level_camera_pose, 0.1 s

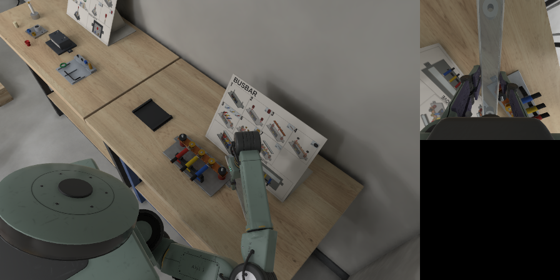R 105 972 500, 0 100 -1, -97 0 -24, 37. Base. Camera 1086, 0 82 58, 100 0 0
R526743375500600499403500476037 B500500500

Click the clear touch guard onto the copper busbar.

R517743387500600500408500461026
